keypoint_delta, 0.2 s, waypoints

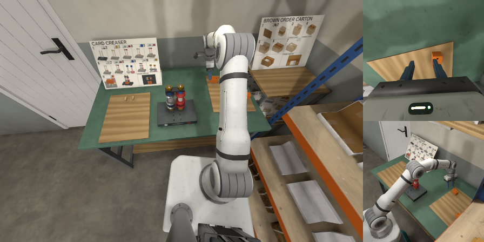R 200 550 717, 20 98 -4, 12 2 99, 47. Base. Camera 646, 0 85 53, 100 0 0

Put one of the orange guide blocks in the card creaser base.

R524521524499499501505498500 B500500500
